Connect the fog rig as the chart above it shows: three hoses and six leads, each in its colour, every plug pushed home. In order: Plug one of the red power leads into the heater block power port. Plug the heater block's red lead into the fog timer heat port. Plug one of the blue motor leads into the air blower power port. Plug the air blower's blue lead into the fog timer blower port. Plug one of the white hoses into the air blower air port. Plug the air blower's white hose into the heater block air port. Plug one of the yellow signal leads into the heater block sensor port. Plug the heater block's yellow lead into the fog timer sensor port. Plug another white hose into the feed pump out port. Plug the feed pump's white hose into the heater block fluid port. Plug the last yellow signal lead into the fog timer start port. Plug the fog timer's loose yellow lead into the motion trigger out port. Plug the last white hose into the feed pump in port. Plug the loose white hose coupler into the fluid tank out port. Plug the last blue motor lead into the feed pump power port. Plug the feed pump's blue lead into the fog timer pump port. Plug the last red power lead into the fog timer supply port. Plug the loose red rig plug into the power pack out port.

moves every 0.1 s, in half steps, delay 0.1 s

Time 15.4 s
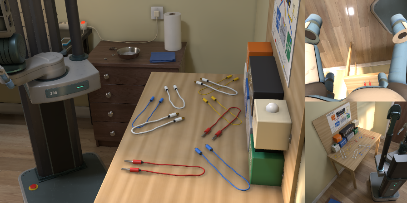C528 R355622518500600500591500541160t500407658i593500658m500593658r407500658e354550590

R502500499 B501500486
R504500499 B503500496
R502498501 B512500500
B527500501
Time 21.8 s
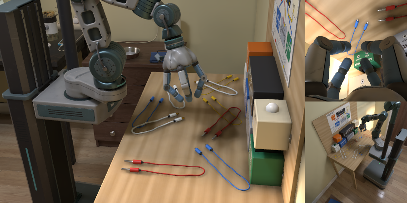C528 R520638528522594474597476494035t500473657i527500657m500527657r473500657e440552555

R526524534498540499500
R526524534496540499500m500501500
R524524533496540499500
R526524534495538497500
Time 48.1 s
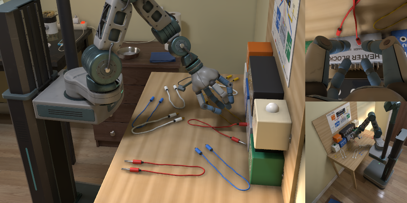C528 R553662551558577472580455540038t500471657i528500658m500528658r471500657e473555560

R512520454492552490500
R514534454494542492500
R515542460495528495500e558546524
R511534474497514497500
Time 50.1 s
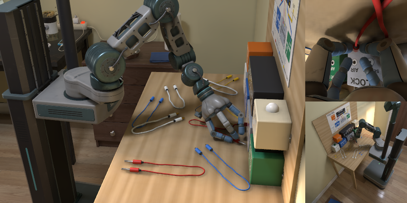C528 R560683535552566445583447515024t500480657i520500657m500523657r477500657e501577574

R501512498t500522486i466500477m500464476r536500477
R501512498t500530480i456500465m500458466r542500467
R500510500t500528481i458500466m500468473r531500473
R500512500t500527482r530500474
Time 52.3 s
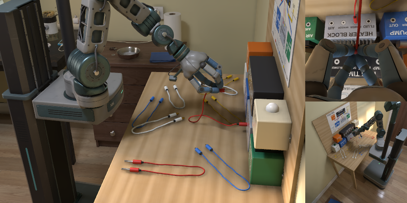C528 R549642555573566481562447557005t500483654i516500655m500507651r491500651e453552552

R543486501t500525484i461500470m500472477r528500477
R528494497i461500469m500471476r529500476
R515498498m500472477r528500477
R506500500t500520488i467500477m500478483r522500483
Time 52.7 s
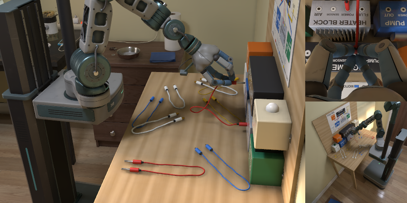C528 R559638557574566486558447562005t500483654i516500655m500508651r491500651e456552551

Rt500515492i475500484m500485490r515500490
Rt500511495i481500489m500491494r509500494
hold
Rm500490494r510500494
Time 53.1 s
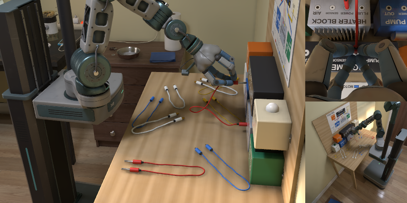C528 R560638557574566486558447562007t500482655i517500656m500508652r490500652e457552551

hold
R504500499
R510500501
R518500501
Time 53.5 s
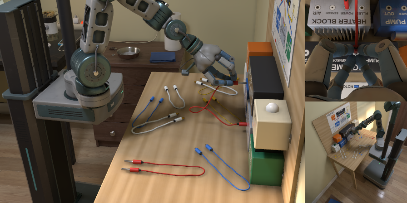C528 R560638557574566486558447561008t500482655i517500656m500509652r490500652e457552551

R523500498
R522500494
R517500492
R514498493
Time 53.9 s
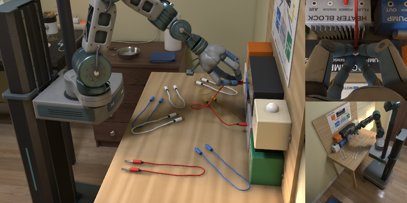C528 R564638556574566486558447562008t500482655i517500656m500509652r490500652e461553552

R518498494t500515492i475500485m500485490r515500490
R522500496501500496500t500518490i471500481m500481487r519500487
R519500497500500494500t500521487i467500477m500477483r523500483
R522496494498502491500t500524486i463500473m500474480r527500480
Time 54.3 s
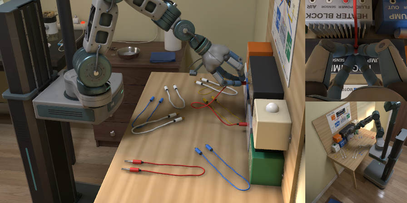C528 R567638556574566487558447562007t500482655i517500656m500508652r490500652e463554552

R529496493498502491500t500526483i460500468m500471475r530500475
R531496494498500491500t500527482i459500466m500470473r531500473
R526494495498500491500
R520496495i462500469m500470474r531500474
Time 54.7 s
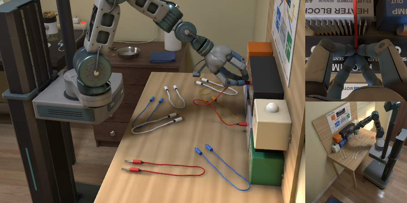C528 R570638555577562486556445562004t500485654i514500654m500507651r491500651e465554553

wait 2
R520496495
hold
R516498496t500523486i465500473m500474478r528500478
R507500498t500511494i481500488m500489492r513500492
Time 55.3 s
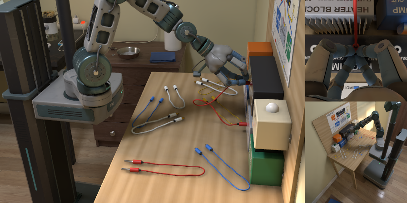C528 R570638555577562486556445562004t500484654i514500654m500507651r491500651e465555553

R501502498t500497501i502500500m500509503r493500503
R498502499t500491503i510500503m500517506r485500506
R494502500t500489504i513500504r486500505
R489502501t500490504i513500504m500511504r489500504
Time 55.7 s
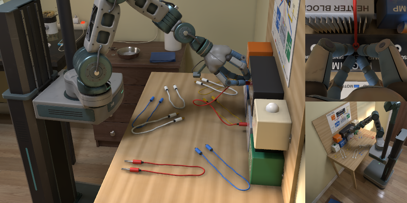C528 R570638555578561486555444562018t500479656i518500655m500516654r484500654e464554553

R487494501t500492501i512500502m500513503r487500503
R481486503t500497500i505500500m500512502r488500502
R476484504t500500499i500500499m500507501r493500501
R472484503m500501500r499500500
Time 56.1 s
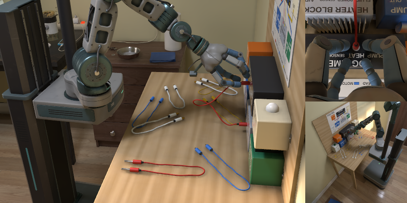C528 R566636556579560486555444562041t500470658i531500658m500530658r470500658e461553552

R462480502502496507500m500497500r502500500
R441474497503490519500
R428474489502480530500r502500500
R430480481503468536500
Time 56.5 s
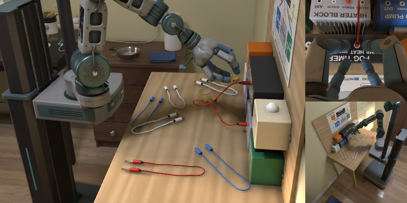C528 R556631556574567490556448564038t500471657i529500657m500529658r471500658e451551548

R440488476502460540500
R448494472498456539500
R454502469497452534500
R461508467496448530500
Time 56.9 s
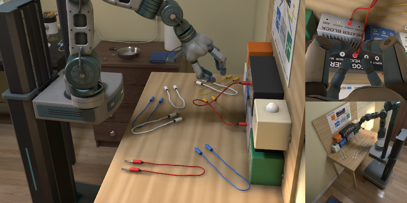C528 R543630551553584508548463579038t500471657i529500657m500528658r472500658e440550543

R465512462493446525500
R467516460492446521500
R469520461492446514500
R473524460494444509500
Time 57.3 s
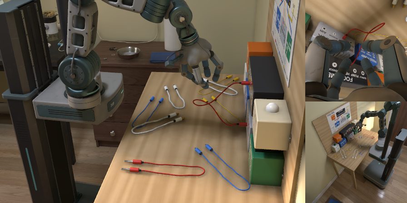C528 R535633544533592520519473594038t500471657i529500657m500528658r472500658e445551539

R475526460497442505500
R478530459501442502500
R480534457504444499500
R484536459507444496500e536532450
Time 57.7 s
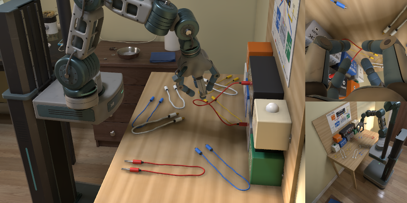C528 R529639536520594529479475594038t500471657i529500657m500528658r472500658e452554533

R486538459509446496500e542540443
R490542460512446495500
R494546459516446496500
R496550460517446498500
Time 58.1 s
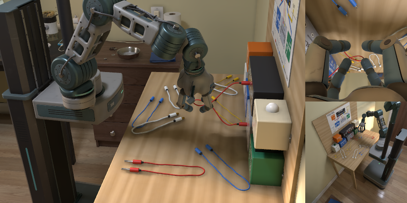C528 R526647527508590542442470576038t500471657i529500657m500528658r472500658e461562521

R501560457516446500500
R505570458518446503500
R509576465516454502500
R514578477512470503500
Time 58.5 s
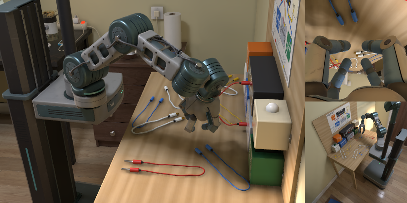C528 R526660518489584553418462543038t500471657i529500657m500528658r472500658e479578508

R513562489505484503500e553552494
R511540499501494502500e526522503
R508520502e507504504
hold
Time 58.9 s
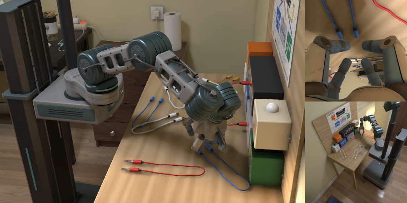C528 R528671517481581555414459532038t500471657i529500657m500528658r472500658e491591504

hold
hold
hold
hold
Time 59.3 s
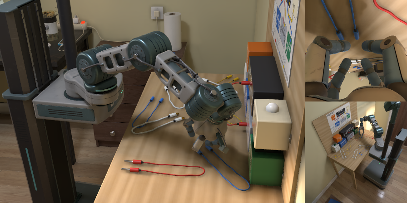C528 R528672516482582555415459532038t500471657i529500657m500528658r472500658e491590505

R499506504t500504500i496500500m500496500r504500500
R498516508t500508497i488500496m500487495r513500495
R495528509502500501500t500503500i497500500m500497499r503500499
R495536509t500508497i487500495m500486494r514500494
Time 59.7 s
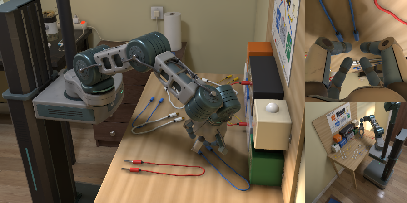C528 R528674517481582555415459532025t500477656i522500656m500521656r479500656e490591504

R498530508t500497501i503500501m500503501r497500501
R499522504t500498501i504500502m500505502r495500502
R502518501501500498500t500496502
R500520500m500504502r496500502
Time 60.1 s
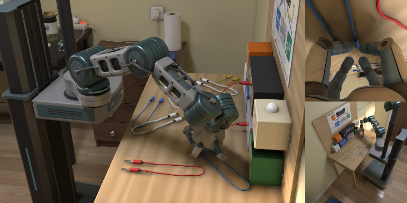C528 R527680519481581556415459532027t500476657i523500656m500522656r478500656e489594504

R498518499500500500500
R500512500t500505500i495500500m500495500r505500500
R502512501i497500501m500496500r504500500
R500512500t500511495i483500492m500481491r519500491
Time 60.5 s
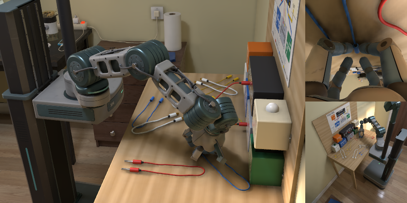C528 R527683519482581556414459532023t500480656i520500656m500522657r478500657e489596503

R498512501t500520488i469500479m500466477r534500477
R499512502t500527481i460500467m500460467r540500467
Rt500524483m500469474r530500474
R499508502i463500470m500471475r529500475
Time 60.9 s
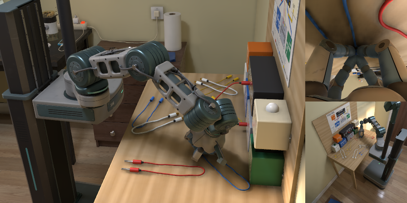C528 R527684518482581555414459532003t500486653i514500653m500508651r492500650e489597503

Rt500522485m500470475r530500475
hold
hold
R499498502
R499488502
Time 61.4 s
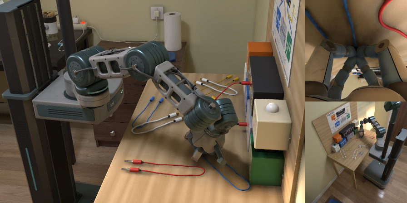C528 R527684518482581555414459532003t500486652i513500653m500508651r492500651e489597503

R499480502
R499474498500504500500t500518489i469500477m500476481r524500481
R501466490500518500500t500513493i476500485m500482488r518500488
R503460482500534500500t500508497i483500491m500489494r511500494
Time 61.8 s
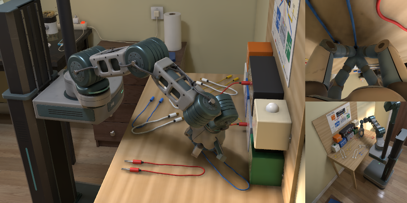C528 R528679518483581556415459534003t500486653i513500653m500508651r491500651e488595503

R502464476500546500500t500507497i486500492m500491495r509500495
R503476474500552500500
R505484474500556500500
R504488476500556500500t500511494i481500488m500486491r514500491
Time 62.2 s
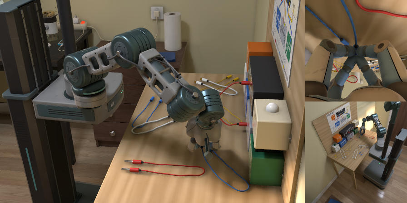C528 R529673513503581558432459561005t500485654i513500654m500509652r490500652e480587501

R504492476498556499500t500514492i477500484m500481487r518500487
R504494476498554499500t500517489i473500480m500478483r522500483
R504494476498554499500t500520487i469500476m500474480r526500480
R506496477499556502500t500522485i465500472m500471476r529500477
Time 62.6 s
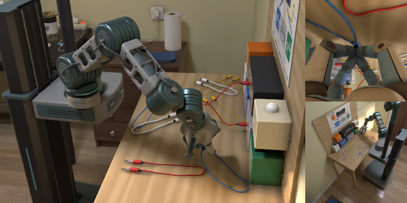C528 R531671508526582552462459583004t500485654i513500654m500509651r491500651e469578502

R506498477499556502500t500523484i464500470m500470474r530500475
R508500477498556499500
R511500476498554499500
R512500478498554501500
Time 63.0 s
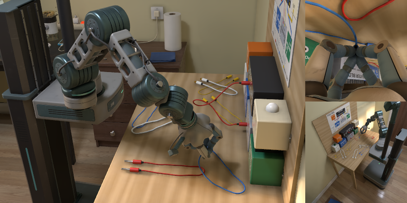C528 R533671503544582537499460591004t500485653i513500654m500508651r492500651e463571505

R513502476499556502500
R514502479499556502500
R518502478499554502500
R523504477498554501500
